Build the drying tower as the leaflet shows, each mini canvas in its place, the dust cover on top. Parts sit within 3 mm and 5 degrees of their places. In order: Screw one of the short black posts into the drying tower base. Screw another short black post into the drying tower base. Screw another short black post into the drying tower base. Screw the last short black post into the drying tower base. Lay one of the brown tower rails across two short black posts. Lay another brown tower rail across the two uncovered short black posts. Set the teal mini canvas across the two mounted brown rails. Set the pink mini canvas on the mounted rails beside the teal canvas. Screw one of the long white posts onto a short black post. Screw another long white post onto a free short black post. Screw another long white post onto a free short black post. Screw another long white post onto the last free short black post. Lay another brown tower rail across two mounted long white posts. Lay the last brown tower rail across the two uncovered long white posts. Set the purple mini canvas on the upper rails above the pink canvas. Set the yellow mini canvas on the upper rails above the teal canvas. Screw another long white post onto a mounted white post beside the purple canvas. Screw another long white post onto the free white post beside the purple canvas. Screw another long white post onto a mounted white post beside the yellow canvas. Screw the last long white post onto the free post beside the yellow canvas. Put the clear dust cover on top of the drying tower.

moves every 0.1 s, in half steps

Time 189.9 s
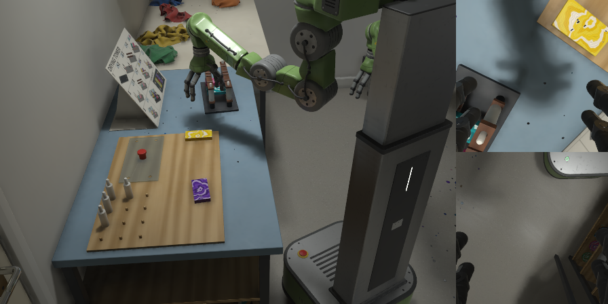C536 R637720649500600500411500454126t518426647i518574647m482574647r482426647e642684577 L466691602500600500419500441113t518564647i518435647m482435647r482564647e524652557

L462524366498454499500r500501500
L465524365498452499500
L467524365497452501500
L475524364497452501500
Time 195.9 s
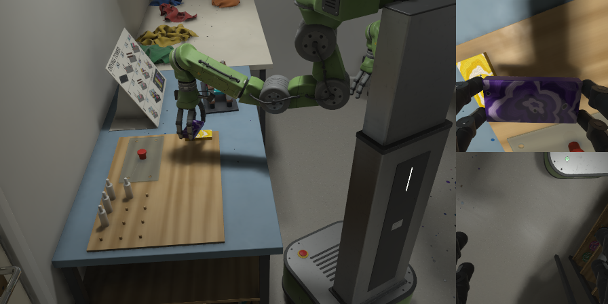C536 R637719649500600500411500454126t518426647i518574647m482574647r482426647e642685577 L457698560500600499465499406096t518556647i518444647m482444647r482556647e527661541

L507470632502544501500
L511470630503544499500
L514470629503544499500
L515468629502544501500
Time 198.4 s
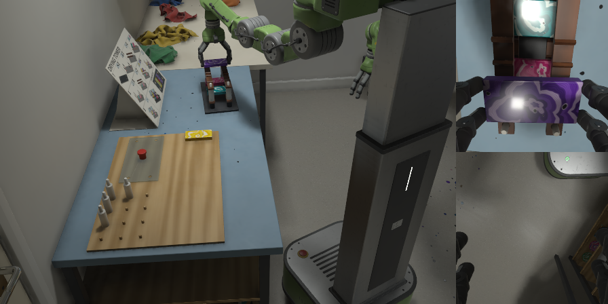C536 R637720649500600500411500454126t518426647i518574647m482574647r482426647e642684577 L476688669500600500401500488096t518556647i518444647m482444647r482556647e514634603

hold
hold
hold
L504510495498502499500
L505520494
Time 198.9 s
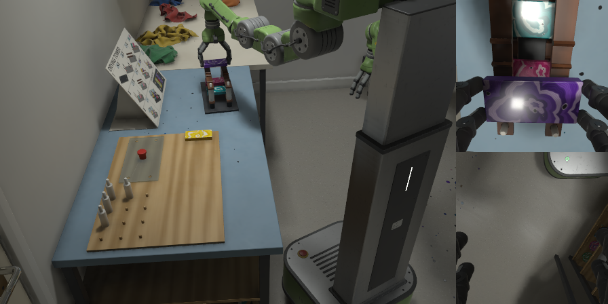C536 R637719649500600500411500454126t518426647i518574647m482574647r482426647e642684577 L476689669500600499401500488096t518556647i518444647m482444647r482556647e514634602

L504522495498502499500
L502516496
L502512496
L502512496
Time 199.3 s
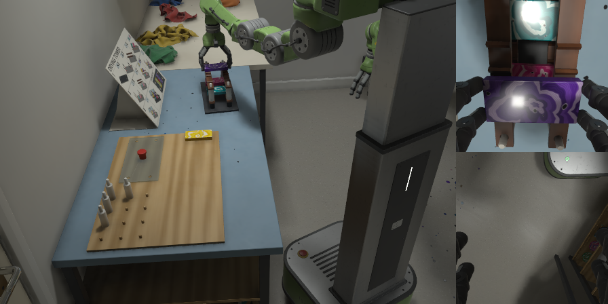C536 R637720649500600500411500454126t518426647i518574647m482574647r482426647e642684577 L476693668501600498401501489096t518556647i518444647m482444647r482556647e514636602

L502506496
hold
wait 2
Lt500495500i500507501m500507501r500491501
L502496496t500498500i500503500m500502500r500497500
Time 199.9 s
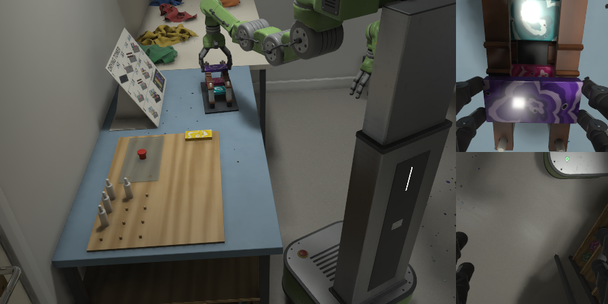C536 R637720649500600500411500454126t518426647i518574647m482574647r482426647e642684577 L476694668500600499401500489096t518556647i518444647m482444647r482556647e514637602

Lt500501500i500499500m500499500r500501500
L502492496t500502500i500499500m500499500r500501500
L500480496t500502500i500498500m500498500r500502500
L499466488t500503500i500498500m500498500r500502500
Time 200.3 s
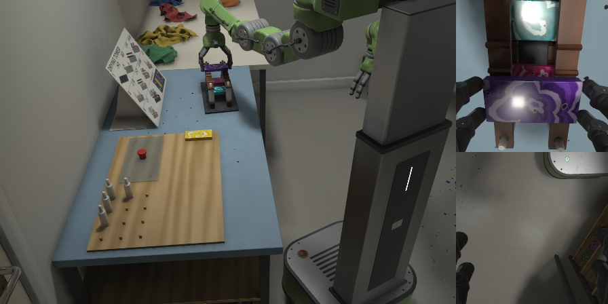C536 R637720649500600500411500454126t518426647i518574647m482574647r482426647e642684577 L476692668501600499401500489100t518558647i518442647m482442647r482558647e514636602

L493462463t500506500i500494500m500494500r500506500
L488468432t500506500r500506500
L479486397500502500500i500495500m500496500
L470502373m500498499
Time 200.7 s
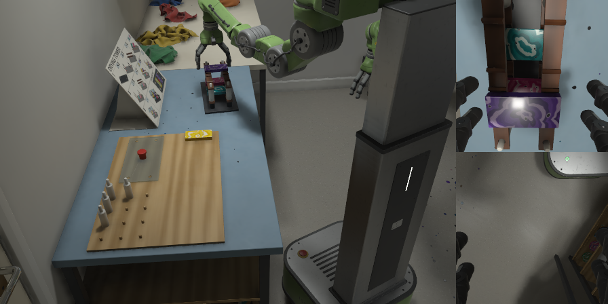C536 R637720649500600500411500454126t518426647i518574647m482574647r482426647e642684577 L474686656500600499401500490112t518565647i518436647m482437647r482564647e515642594

L465512361498502499500t500500499i500499499
L463514360498502499500m500499499
L463516360m500499500
L465518361498504499500r500501499
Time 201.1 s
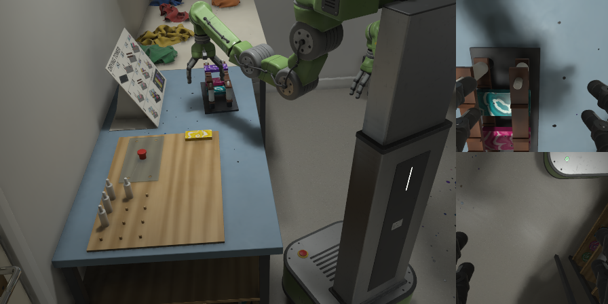C536 R637719649500600500411500454126t518426647i518574647m482574647r482426647e642684577 L466689628500600500400500491113t518565646i518436646m482436647r482564647e516650574

L469518361
L473518358
L479524359497502501500
L487532361
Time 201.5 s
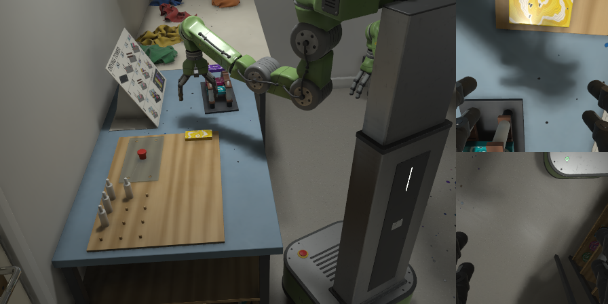C536 R637719649500600500411500454126t518426647i518574647m482574647r482426647e642684577 L461692604500600500400500493113t518565646i518436646m482435647r482565646e520655558

L497550372498502499500
L504562391
L506564427498502499500
L505556462
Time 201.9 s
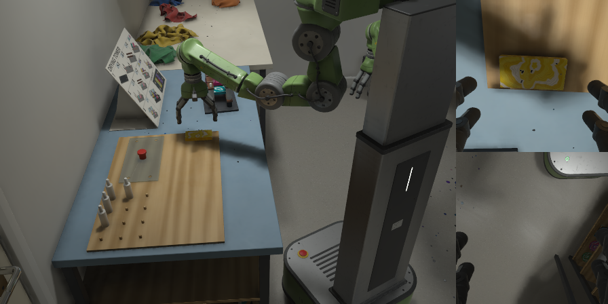C536 R637719649500600500411500454126t518426647i518574647m482574647r482426647e642684577 L460703580500600500400500494113t518565646i518435646m482435647r482565646e527663546

L502534486
hold
L501500498
hold
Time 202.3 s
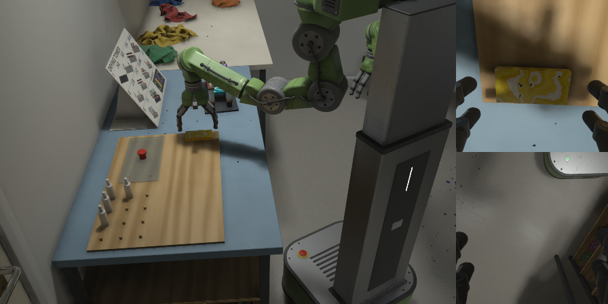C536 R637719649500600500411500454126t518426647i518574647m482574647r482426647e642685577 L460709577500600500400500495113t518565646i518435646m482435647r482565646e528666545

L503500499
L503508499
L500520500
L500532500500502500500
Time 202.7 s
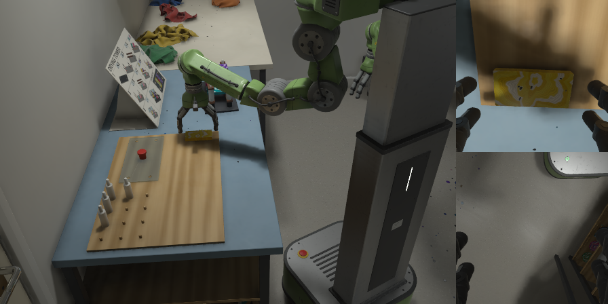C536 R637719649500600500411500454126t518426647i518574647m482574647r482426647e642685577 L460712577500600499400500495113t518565646i518435646m482435647r482565646e528667545

L501540498
L501536498502502501500
L501526498
L501512498
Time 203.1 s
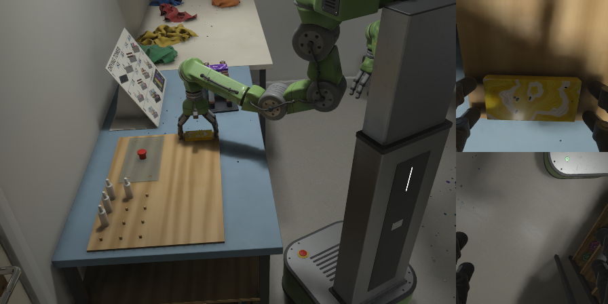C536 R637719649500600500411500454126t518426647i518574647m482574647r482426647e642685577 L460719577500600500400500496113t518565646i518435646m482435647r482565646e528671545

hold
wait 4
L503500499
hold
L502498501
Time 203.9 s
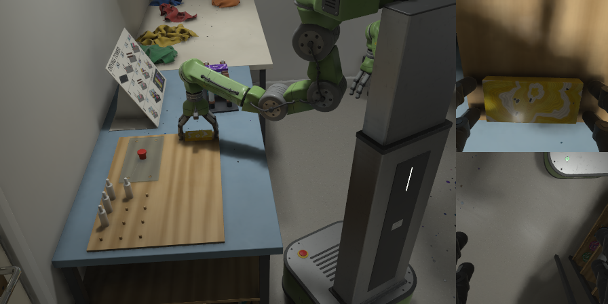C536 R637719649500600500411500454126t518426647i518574647m482574647r482426647e642685577 L460719577500600500400500496113t518565646i518435646m482435647r482565646e529671545

hold
hold
Lt500494500i500506500m500505500r500493500
Lt500488500i500512500m500511500r500488500
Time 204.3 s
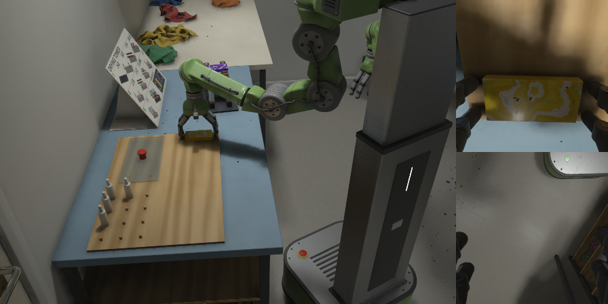C536 R637719649500600500411500454126t518426647i518574647m482574647r482426647e642685577 L460719577500600500400500496106t518561646i518439646m482438647r482561646e529671545

Li500506500m500511500r500494500
Lt500499501i500505501m500504501r500495501
Lt500497502i500510502m500507502r500491502
Lt500493502i500515502m500512502r500486502
